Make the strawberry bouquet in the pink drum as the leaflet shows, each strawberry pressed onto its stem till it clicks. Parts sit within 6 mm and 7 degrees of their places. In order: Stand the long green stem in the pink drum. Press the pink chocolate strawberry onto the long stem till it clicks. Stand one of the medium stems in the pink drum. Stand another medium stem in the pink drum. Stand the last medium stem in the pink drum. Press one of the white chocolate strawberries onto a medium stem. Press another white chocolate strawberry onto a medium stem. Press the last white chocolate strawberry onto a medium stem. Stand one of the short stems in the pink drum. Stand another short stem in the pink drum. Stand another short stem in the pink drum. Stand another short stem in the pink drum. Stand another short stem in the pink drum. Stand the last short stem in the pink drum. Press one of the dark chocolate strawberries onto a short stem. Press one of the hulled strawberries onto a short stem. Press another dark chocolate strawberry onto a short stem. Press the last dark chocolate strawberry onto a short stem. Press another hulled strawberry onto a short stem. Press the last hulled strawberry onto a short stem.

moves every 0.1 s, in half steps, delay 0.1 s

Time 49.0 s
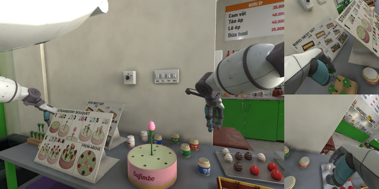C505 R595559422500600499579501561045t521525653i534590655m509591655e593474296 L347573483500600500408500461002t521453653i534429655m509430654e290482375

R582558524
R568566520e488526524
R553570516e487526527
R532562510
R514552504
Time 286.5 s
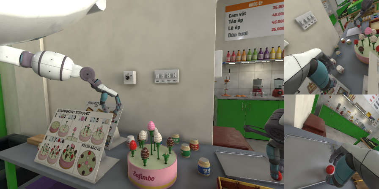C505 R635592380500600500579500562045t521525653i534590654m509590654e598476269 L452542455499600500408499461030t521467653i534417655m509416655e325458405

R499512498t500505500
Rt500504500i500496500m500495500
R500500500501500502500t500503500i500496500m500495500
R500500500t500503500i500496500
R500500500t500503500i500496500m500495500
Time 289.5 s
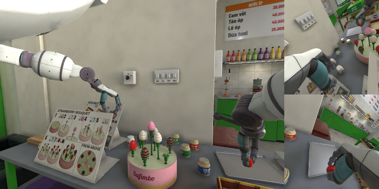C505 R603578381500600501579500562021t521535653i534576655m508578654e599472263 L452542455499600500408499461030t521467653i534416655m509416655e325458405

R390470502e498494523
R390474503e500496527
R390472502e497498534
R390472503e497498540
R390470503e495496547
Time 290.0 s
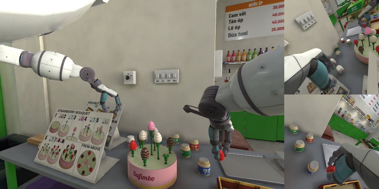C505 R574570381500600501579500562021t521535653i534576654m509578654e599471268 L452542455499600500408499461030t521467653i534417655m509416655e325458405

R390474501e493498554
R390472502e491498561
R388474503e488500568
R388476501499500502500e484502575 L500502500
R394478501e482500576
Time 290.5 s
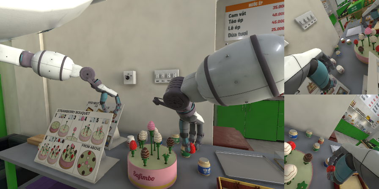C505 R546562381500600501579500562021t521535653i534576654m509578654e597470282 L452542455499600500408499461030t521467653i534417655m509416655e325458405

R402484501e479504577
R420492502e478506569
R442502502e482508553
R467506501
hold
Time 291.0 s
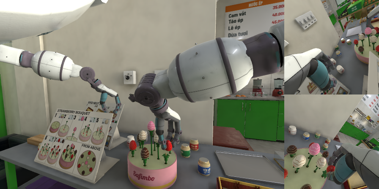C505 R525560382500600500579500562021t521535653i534576654m509578654e592472299 L452542455499600500408499461030t521467653i534417655m509416655e325458405

R498500501
hold
hold
R500502500
R501506498
R501508498
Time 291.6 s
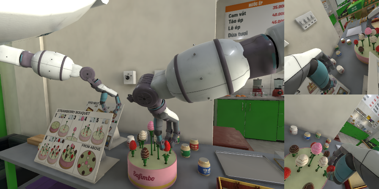C505 R524560382500600500579500562021t521535653i534576654m509578654e591472301 L452542455499600500408500461030t521467653i534417655m509416655e325458405

R501510498
R500510500
R500510500
R500510500
R500510500
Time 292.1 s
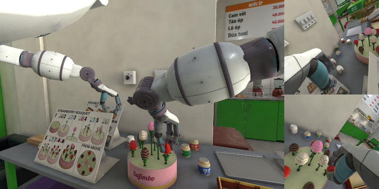C505 R524563382500600500579500562021t521535653i534576654m509578654e591474301 L452542455499600500408499461030t521467653i534417655m509416655e325458405

R500510500
R500510500
R500510500
R500510500
R499512498
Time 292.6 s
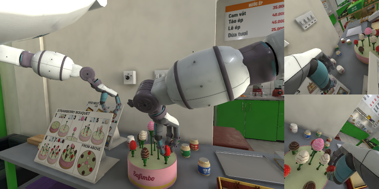C505 R524565382500600500579500562021t521535653i534576654m509577654e591475301 L452541455500600500408500461030t521467653i534417655m509416655e325458405

R499516498
R500518500
R500522500e497504505
R502502499
Rt502517496i499493498
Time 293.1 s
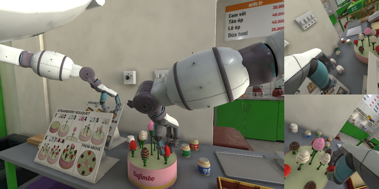C505 R524566382500600501579500562020t521535653i534575654m509577654e591475301 L452541455500600500408500461030t521467653i534417655m509416655e325458405

hold
R500502500 L501498502
L500500500
hold
Rt501512497i499495498m500495498
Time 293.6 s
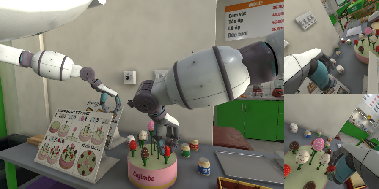C505 R524565382500600500579500562020t521536653i534576654m509577654e591475301 L452542455500600500408500461030t521467653i534417655m509416655e325458405

R500504500t500503499i500499499m500498499
R499506498t500499500i500501500m500501500
hold
Rt500499500i500501500m500501500
Ri500501500m500501500
R500502500t500497500i500503500m500503500
R500490500t501494500i500510500m500508500
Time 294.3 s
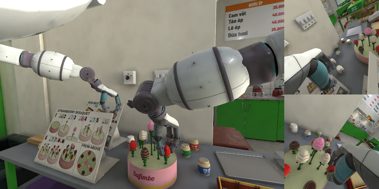C505 R524566381500600500579500562026t521533653i535578654m509579654e591475301 L452542455499600500408500461030t521467653i534417655m509416655e325458405

R500478500t501490500i500515500m500513500
R500466500t501494500i499510500m500509500
R506460498t500498500i499504500m500504500
R526458490500498500500
R549460482500494500500m500499500
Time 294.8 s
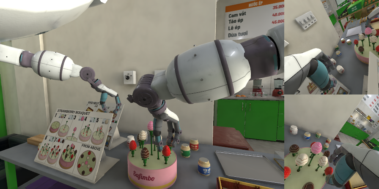C505 R525558381500600500579500562046t522525653i534591654m509591654e592471297 L452542455500600500408500461030t521467653i534417655m509416655e325458405

R569462472500490500500e529472404
R584464467500488500500e527472386
R591466463500488500500e522478373
R593468463500488500500e514484369
R593470463499488498500
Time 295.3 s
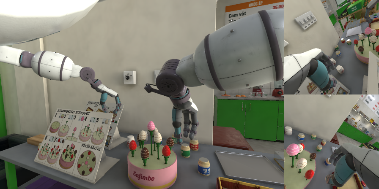C505 R542550374500600500573500568045t521525653i534591654m509590654e598466274 L452542455500600500408500461030t521467653i534417655m509416655e325458405

R593474463499488498500
R594474465502488499500
R592476465502488499500
R584480467500490500500
R573488471500490500500
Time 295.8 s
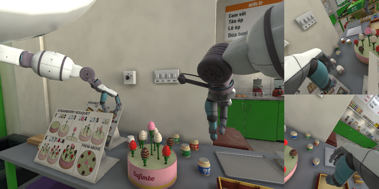C505 R569542364500600500564500577045t521525653i534591654m509590654e597466238 L452542455500600500408500461030t521467653i534417655m509416655e325458405

R555500480
R536506488500496500500
R517506495
hold
hold
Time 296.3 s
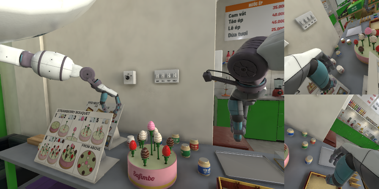C505 R579542360499600500560501580045t521525653i534591654m509590654e596467230 L452542455500600500408500461030t521467653i534417655m509416655e325458405

hold
hold
hold
hold
hold
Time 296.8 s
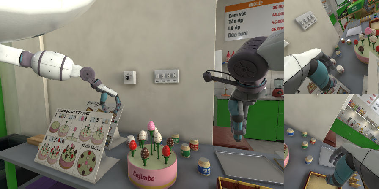C505 R579542360499600500560500580045t521525653i534591654m509590654e596467230 L452542455500600500408500461030t521467653i534417655m509416655e325458405

hold
hold
hold
hold
hold
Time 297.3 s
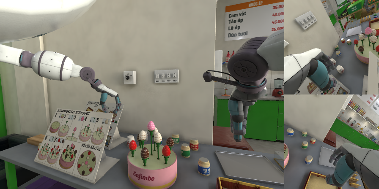C505 R579542360499600500560500580045t521525653i534591654m509590654e596467230 L452542455499600500408499461030t521467653i534417655m509416655e325458405

done
